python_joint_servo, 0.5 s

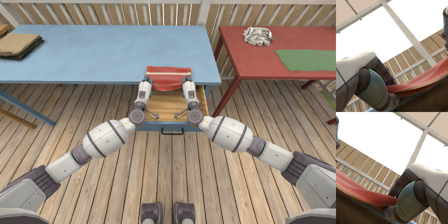R joints 52 39 -63 103 -67 -54 107, 765 -101 819, 88 8 -47, 46 3 88, 15, tips 22 38 154, 29 73 155, 6 74 154. L joints 43 36 -50 104 -71 -43 105, 763 109 818, 88 -11 -47, -47 5 -88, 14, tips 22 -39 154, 30 -71 155, 6 -74 155. Torso joints 451. Base. Head 0 58. Camera 200 0 1392, 53 0 -85, 0 -100 0
right.servo_j([0.904, 0.681, -1.096, 1.805, -1.169, -0.935, 1.872])
right.gripper.move(0.015)
right.move_thumb(0.022, 0.038, 0.154)
right.move_index(0.029, 0.073, 0.155)
right.move_middle(0.006, 0.074, 0.154)
left.servo_j([0.752, 0.633, -0.879, 1.811, -1.239, -0.755, 1.839])
left.gripper.move(0.014)
left.move_thumb(0.022, -0.039, 0.154)
left.move_index(0.030, -0.071, 0.155)
left.move_middle(0.006, -0.074, 0.155)
torso.move(0.451)
base.move(0.000, 0.000, 0.000)
head.move(0.001, 1.012)

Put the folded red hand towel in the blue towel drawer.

right.servo_j([0.909, 0.685, -1.111, 1.803, -1.172, -0.945, 1.882])
right.gripper.move(0.000)
right.move_thumb(0.022, 0.049, 0.153)
right.move_index(0.029, 0.060, 0.154)
right.move_middle(0.006, 0.064, 0.154)
left.servo_j([0.747, 0.634, -0.879, 1.811, -1.247, -0.756, 1.843])
left.gripper.move(0.000)
left.move_thumb(0.022, -0.045, 0.153)
left.move_index(0.030, -0.061, 0.154)
left.move_middle(0.006, -0.064, 0.155)
head.move(0.002, 1.012)
